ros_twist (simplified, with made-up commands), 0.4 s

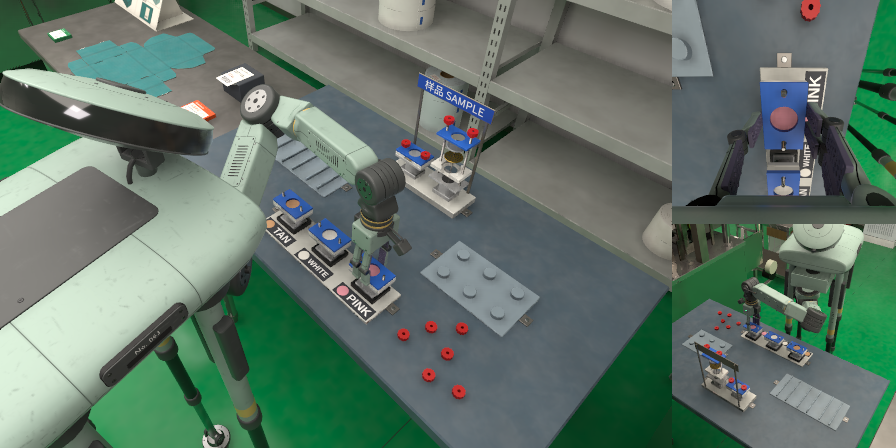R 446 -228 89, 0 0 -100, -98 21 0, 53. Base. Camera -110 -538 899, 55 40 -73, 59 -81 0

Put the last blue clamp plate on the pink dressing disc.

twist: {linear: {x: 0.000, y: 0.000, z: -0.003}, angular: {x: 0.00, y: 0.00, z: 0.00}}
gripper: {position: 0.069}
cmd_vel: {linear: {x: 0.000, y: 0.000}, angular: {z: 0.000}}
